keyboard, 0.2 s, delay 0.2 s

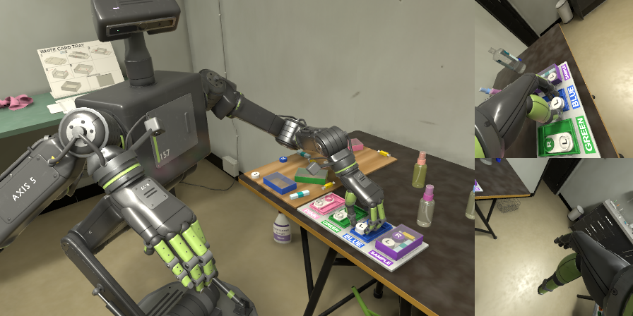R -119 372 428, 0 100 0, 85 0 -53, 96, tips 15 -12 123, 21 106 124, 4 106 125, -13 107 122, -28 104 102. L 264 586 762, 1 100 0, -69 1 72, 24, tips 15 -27 125, 24 -66 126, 6 -67 125, -10 -41 66, -21 -39 59. Base. Camera 620, -4 44 90, 100 8 0

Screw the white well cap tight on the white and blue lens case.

L> x16 thumb 1 -7 -2 index 0 5 -1 middle 0 -1 -1
